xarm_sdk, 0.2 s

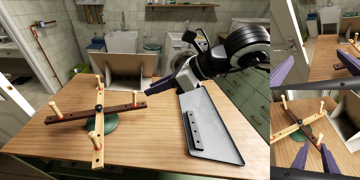R 431 -175 254, 55 44 -71, 63 -78 1, 34. L 450 397 331, 89 -16 -42, -18 -98 0, 128. Base. Camera 152 -25 502, 74 -23 -63, -30 -95 0
right.set_servo_cartesian([431.5, -175.2, 253.7, 179.4, -45.2, 39.5])
right.set_gripper_position(228)
left.set_servo_cartesian([449.6, 397.0, 330.9, 179.6, -65.1, -9.8])
left.set_gripper_position(850)
base.move(0.0, 0.0, 0.0)

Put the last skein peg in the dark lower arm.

right.set_servo_cartesian([423.8, -176.9, 252.8, 179.5, -45.0, 39.4])
left.set_servo_cartesian([449.7, 397.1, 330.9, 179.8, -65.1, -10.0])
